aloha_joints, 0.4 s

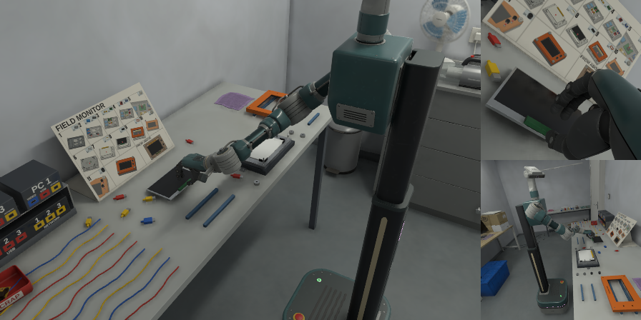R joints 44 -6 -87 65 -19 -71 94, 572 198 850, 42 0 -91, 91 -1 42, 20, tips 15 29 124, 24 64 126, 6 65 125, -10 40 66, -21 39 59. Torso joints 802. Base. Camera -195 1072 1715, 43 -70 -57, -86 -51 -2
[0.774, -0.101, -1.521, 1.133, -0.330, -1.243, 1.637, 0.21, 0.015, 0.029, 0.124, 0.024, 0.064, 0.126, 0.006, 0.065, 0.125, -0.010, 0.040, 0.066, -0.021, 0.039, 0.059, 0.802, 0.000, 0.000, 0.000]

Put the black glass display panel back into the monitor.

[0.765, -0.107, -1.526, 1.099, -0.342, -1.210, 1.652, 0.21, 0.015, 0.029, 0.124, 0.024, 0.064, 0.126, 0.006, 0.065, 0.125, -0.010, 0.040, 0.066, -0.021, 0.039, 0.059, 0.802, 0.000, 0.000, 0.000]
